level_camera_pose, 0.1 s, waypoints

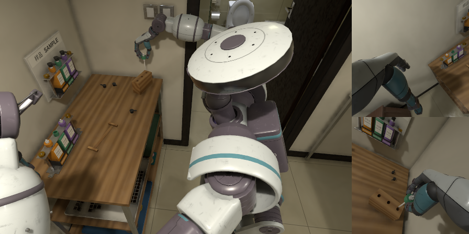R -205 710 1290, 0 100 0, -94 0 35, 24, tips 21 36 153, 34 81 155, 9 80 154. L -404 455 276, 0 100 0, 98 0 -20, 119, tips 22 14 152, 30 -130 154, 6 -130 154. Base. Camera 1761, 1 70 71, 100 -1 0
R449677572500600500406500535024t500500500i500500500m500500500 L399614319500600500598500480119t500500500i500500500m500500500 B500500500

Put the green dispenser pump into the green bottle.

R434669549500600499403500524010t502517495i499491497m500492497 B499500500
